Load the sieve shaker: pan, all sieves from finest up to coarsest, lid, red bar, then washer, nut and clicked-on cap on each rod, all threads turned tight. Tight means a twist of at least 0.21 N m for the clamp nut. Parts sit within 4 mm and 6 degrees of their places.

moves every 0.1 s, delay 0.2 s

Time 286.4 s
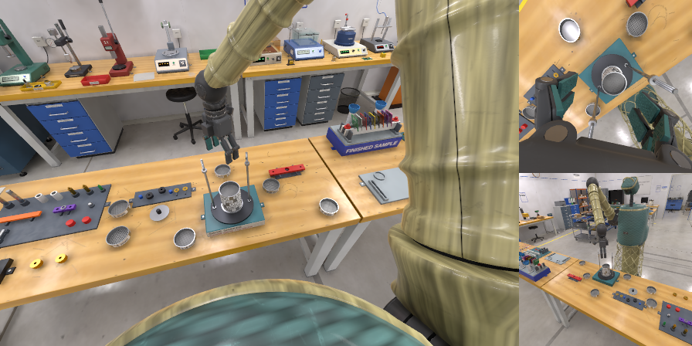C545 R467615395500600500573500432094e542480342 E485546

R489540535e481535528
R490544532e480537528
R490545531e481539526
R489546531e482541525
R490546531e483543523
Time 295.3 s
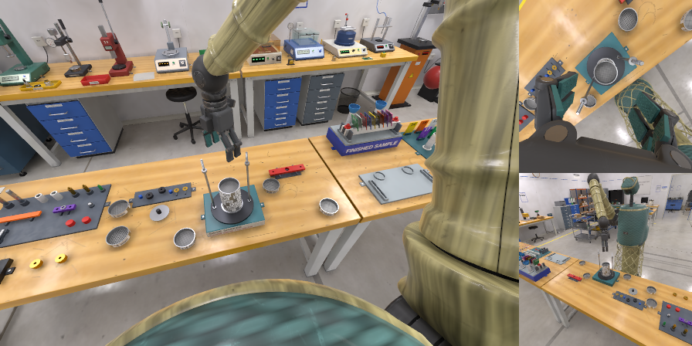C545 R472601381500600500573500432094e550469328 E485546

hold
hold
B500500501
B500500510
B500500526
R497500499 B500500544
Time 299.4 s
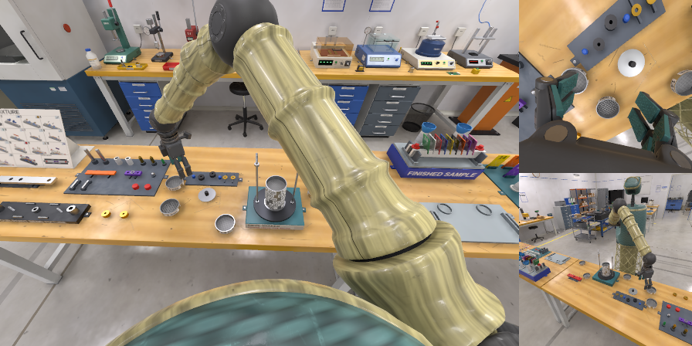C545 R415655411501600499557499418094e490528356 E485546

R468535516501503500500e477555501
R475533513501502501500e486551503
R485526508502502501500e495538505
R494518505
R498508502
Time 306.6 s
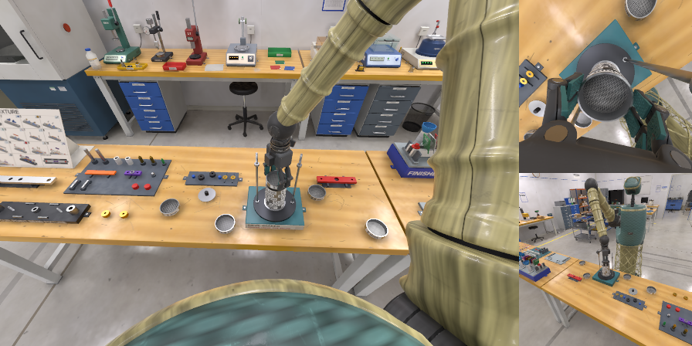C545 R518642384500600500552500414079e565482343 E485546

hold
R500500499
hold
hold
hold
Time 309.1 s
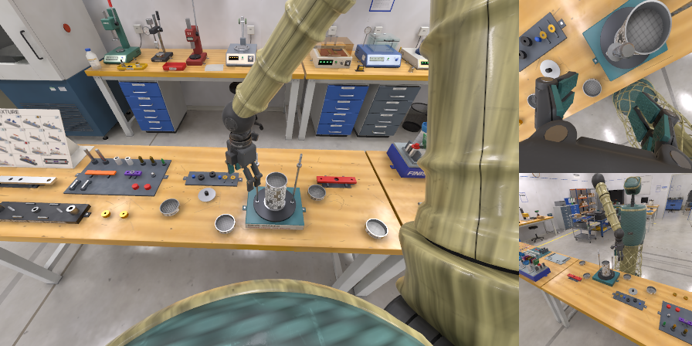C545 R486632371500600500568499427093e546477338 E485546

R476547490501492500500
R476547490500492500500
R476548490500492500500
R477547491500493501500e455533512
R481543492500494501500e461532510
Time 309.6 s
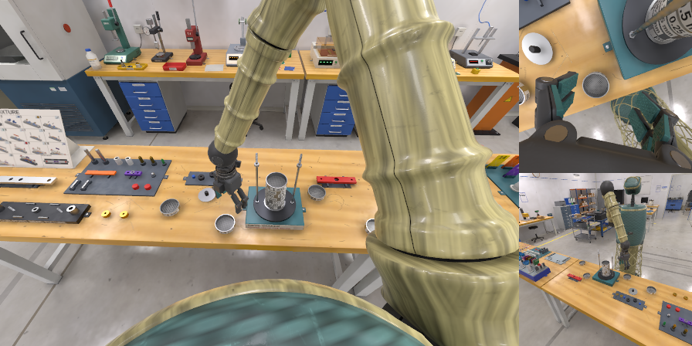C545 R473658366501600500578499438093e520492348 E485546

R486538494501495501500e466529507
R492529495501497500500e473522503
R495519497e483514501
R499508499500499500500e492506500
R501502500e498501500
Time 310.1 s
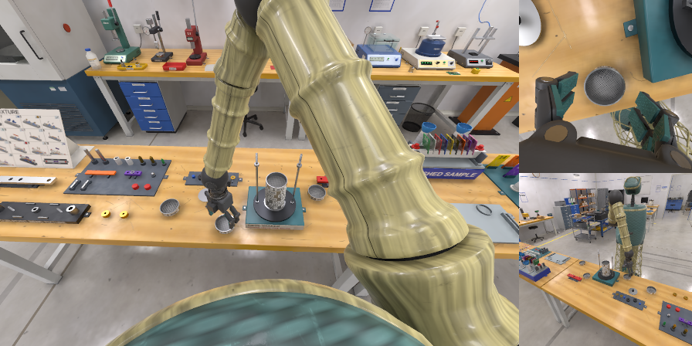C545 R466676363500600500583500444093e505506351 E485546

hold
hold
R499505500
R500511500
R500516500
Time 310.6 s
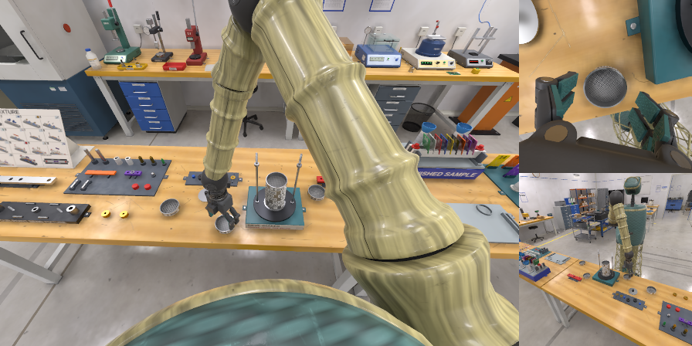C545 R466678363500600500583500444093e503507352 E485546

R500518500
R499516499
R500512500
R500507500
hold
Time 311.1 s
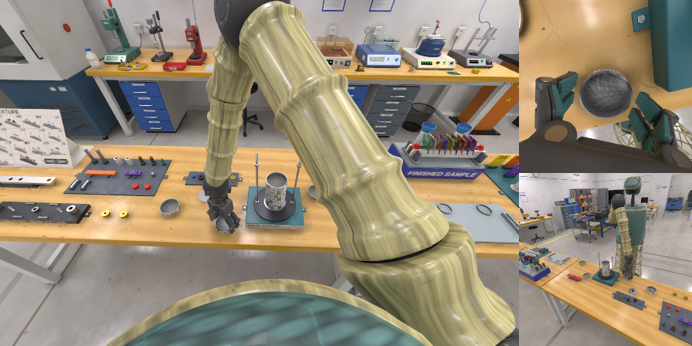C545 R466686363500600500583500444093e498513353 E485546

hold
R500499499500500500475
hold
R500500500
hold
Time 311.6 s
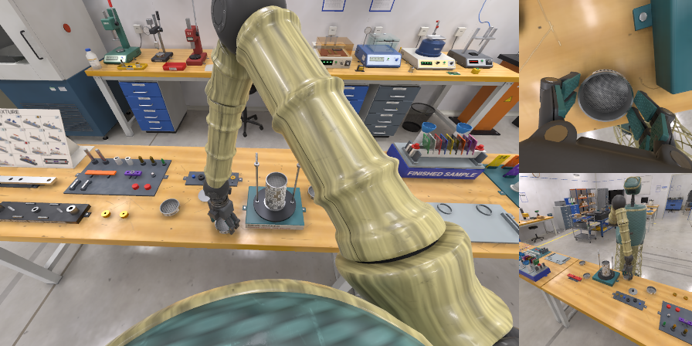C545 R466686363500600500583500444081e498514353 E485546

hold
hold
R500493500
R501485500
R503472501500502500500e521478497
R505461502500503500500e530470496
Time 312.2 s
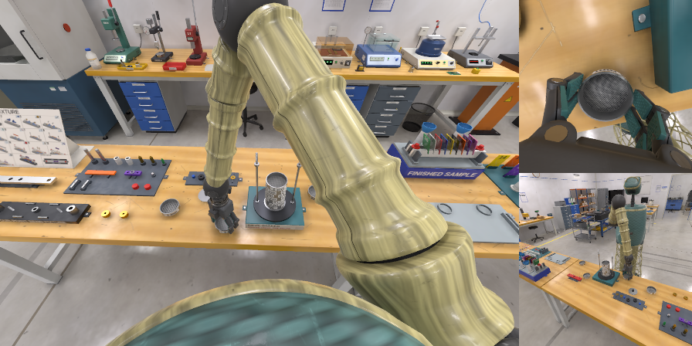C545 R466683363500600500583500444080e499511352 E485546

R507452504500505500500e538464493
R510449504500507500500e541463491
R511447504500507500500e544463489
R512446505499507500500
R512446505499508500500
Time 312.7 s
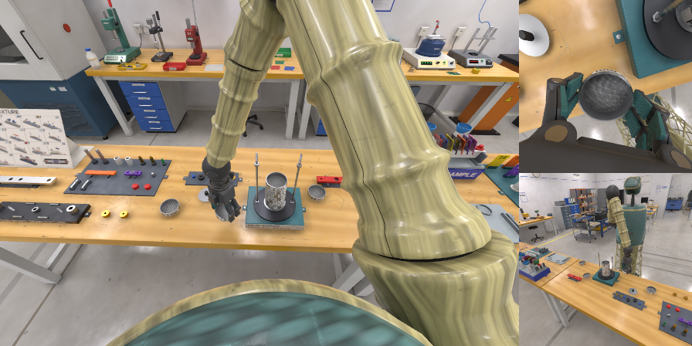C545 R470659365500600501577500437080e518493347 E485546

R512446505500508500500e543469481
R512447505500508500500
R512447505500508500500
R513447505499508499500e539475476
R514447506499509499500e539478476
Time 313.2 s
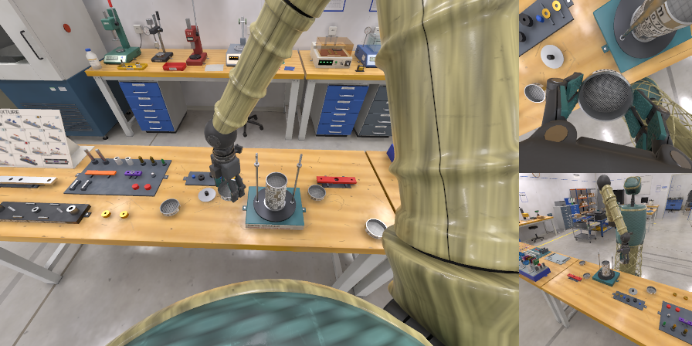C545 R477630368499600501567501426080e540476336 E485546

R516449508500509500500e538480476
R520451509500508500500e537482475
R527456511500507499500e538486477
R534463514500506499500e540491481
R541473517500504500500e541496486
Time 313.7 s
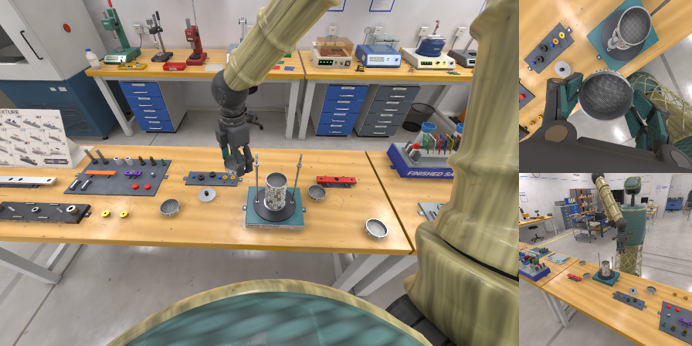C545 R487603372500600500555500417080e562465323 E485546

R546484518500502500500e540500490
R547497519e535505496
R544510518e528509502
R535525514500500499500e515511511
R524538510e502512518
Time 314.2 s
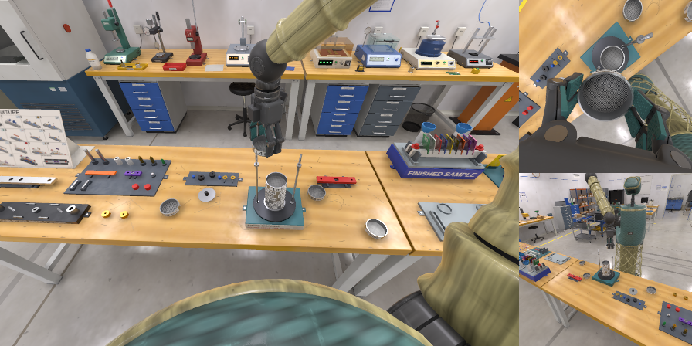C545 R511597381499600500552500414080e583466319 E485546

R513548505e489514525
R504553502e480516528
R500550500e476516528
R499544499e478515525
R500532499e483511519
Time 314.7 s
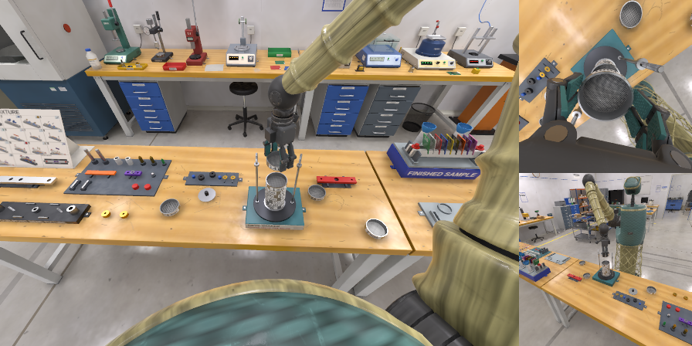C545 R518621384500600500552500414080e578474331 E485546

R500520499e490508512
R500509499
hold
hold
hold
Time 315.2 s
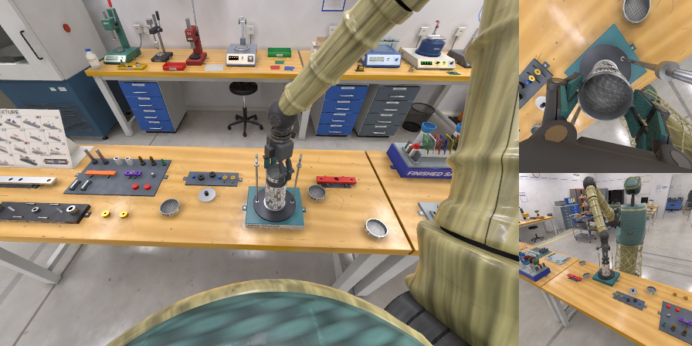C545 R518632384500600500552500414080e573478337 E485546

hold
R499505500
R499510500
R500512500
R500511500
R500510500
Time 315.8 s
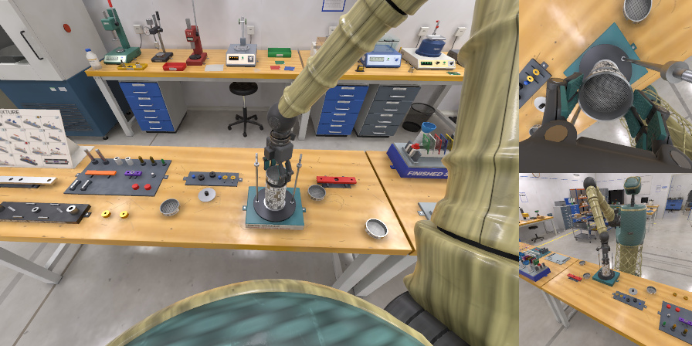C545 R518635384500600500552500414080e571479339 E485546

R500508500500500500514
hold
R500501499
R500500499
hold
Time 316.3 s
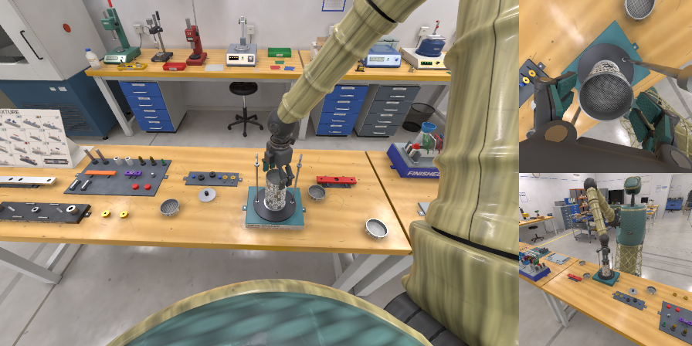C545 R518639384500600500552500414094e568481341 E485546

R499500500
hold
hold
hold
R500493500
R500483500e511493491
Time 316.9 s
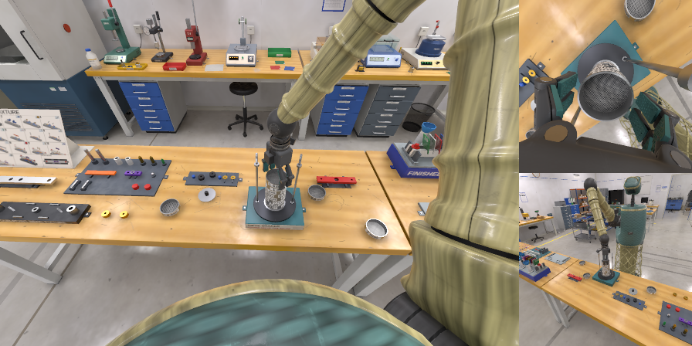C545 R518639384500600500552500414094e568481341 E485546

R500470500e518488483
R500459499e522484476
R501450499e526482471
R504446499e529481468
R514450496e533484467
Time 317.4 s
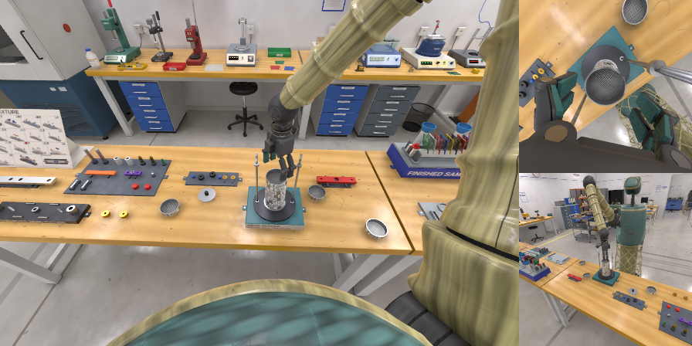C545 R518621384500600500552500414094e578474331 E485546

R524457494e536488466
R537469491e541493466
R547482488500501500500e542497468
R550495487500504499500e537499472
R550506487499509499500
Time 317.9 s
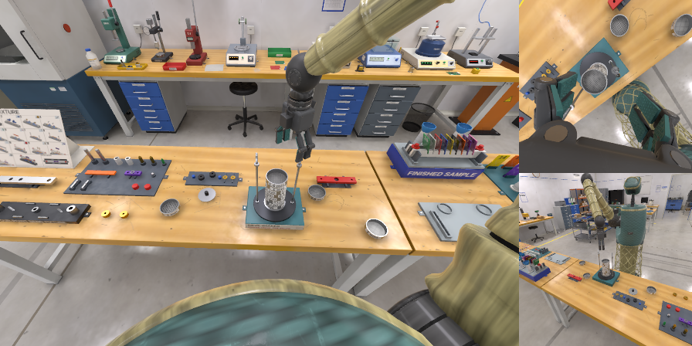C545 R533601380499600500551501414094e598468313 E485546

R546518488499514499500
R543526489500518499500e507499490
R542532489500519499500e502500497
R542535489500520499500e499500503
R542537489500520499500
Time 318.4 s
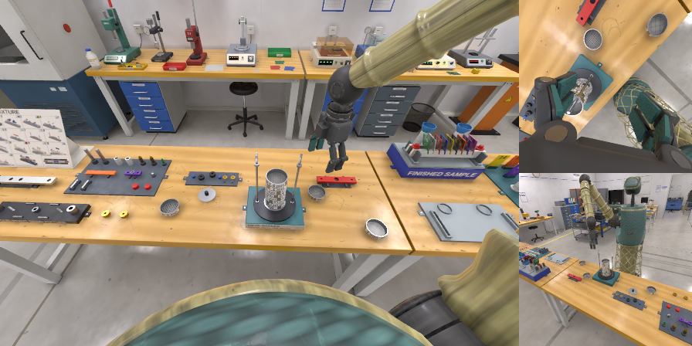C545 R558611373499600500528500404094e608468305 E485546

R541537489500520499500
R540537489500519499500e494505514
R540537489500519499500e497508517
R540538489500519499500e497510520
R540537490500519499500
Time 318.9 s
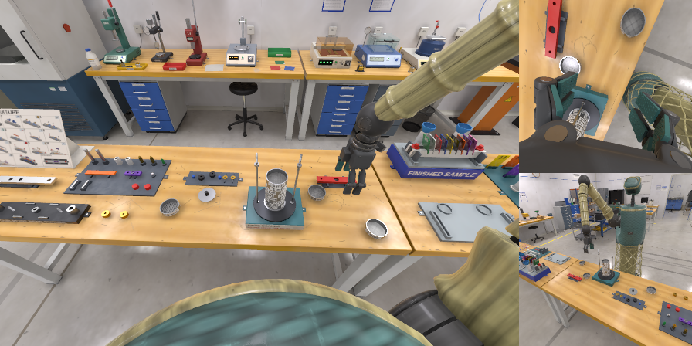C545 R580631368499600500491500400094e607471311 E485546

R540536489500519499500
R540536489500520499500
R540536489500520499500
R540537490500519499500e511524523
R539538490501519500500
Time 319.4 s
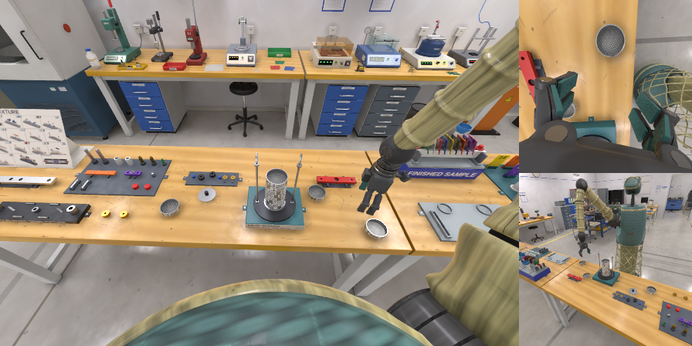C545 R602651362500600499456499410094e608480324 E485546

R537538490501518500500
R530537492500514499500
R521534494500510499500
R511527497500506499500
R505518498
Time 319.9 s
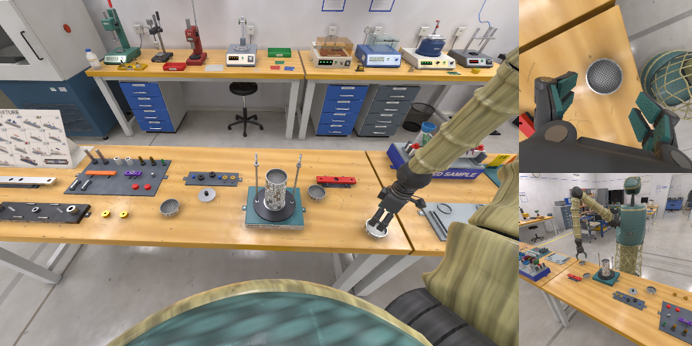C545 R619672357499600500432499427094e617496334 E485546

R501509499
R499502499
hold
hold
hold
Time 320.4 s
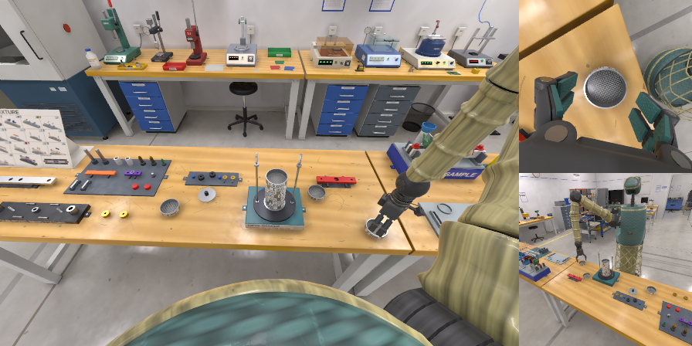C545 R621677357500600500431500428094e617501339 E485546

hold
R499499500
hold
R499499500
R499499500
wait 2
R499505499
R499512499
R499517500
R500518500
